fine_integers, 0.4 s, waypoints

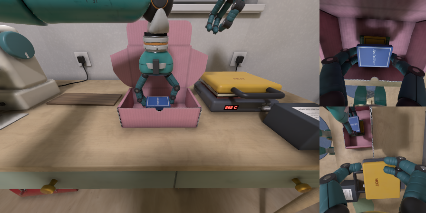R 591 -169 1013, 1 30 -95, 100 -2 0, 46, tips 0 -32 129, 12 31 130, -12 31 131. L 502 10 825, 9 0 -100, 1 -100 0, 72, tips 0 49 146, 12 -41 146, -12 -40 147. Base. Head 0 31. Camera 193 0 989, 85 0 -52, 0 -100 0
59071,-16872,101321,-20753,-20370,-3239,4557,0,-3196,12941,1152,3086,13038,-1152,3057,13050,50203,1030,82502,-31374,-132,-1371,7202,0,4852,14562,1151,-4085,14649,-1152,-4036,14660,0,0,0,15,5482

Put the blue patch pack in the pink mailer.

59067,-16908,101323,-20751,-20366,-3245,4543,0,-3224,12960,1151,3061,13036,-1152,3038,13049,50202,1036,80894,-31366,-128,-1351,5710,0,3395,14474,1151,-2960,14549,-1152,-2799,14551,5,-6,0,22,5480
